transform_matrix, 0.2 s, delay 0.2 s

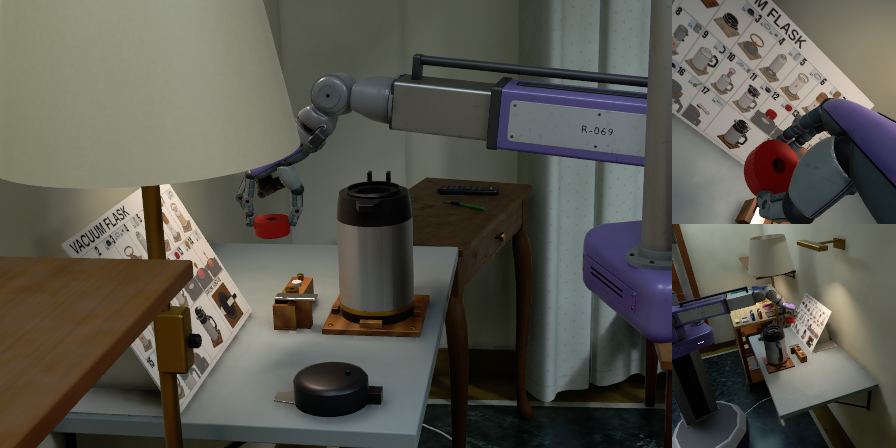R 363 652 223, 1 1 -100, 31 95 1, 53, tips 15 13 122, 23 81 123, 6 80 123, -8 29 64, -17 31 57. Base. Camera -1286 804 694, 95 -15 -28, -17 -99 -4
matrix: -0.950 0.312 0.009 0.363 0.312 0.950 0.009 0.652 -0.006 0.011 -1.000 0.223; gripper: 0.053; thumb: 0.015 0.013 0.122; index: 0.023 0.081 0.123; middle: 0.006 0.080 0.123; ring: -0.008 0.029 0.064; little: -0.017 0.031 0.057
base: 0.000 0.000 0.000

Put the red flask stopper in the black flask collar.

matrix: -0.997 0.078 0.008 0.424 0.078 0.997 0.010 0.602 -0.007 0.011 -1.000 0.273; gripper: 0.038; thumb: 0.016 0.027 0.120; index: 0.023 0.076 0.123; middle: 0.006 0.070 0.121; ring: -0.008 0.029 0.063
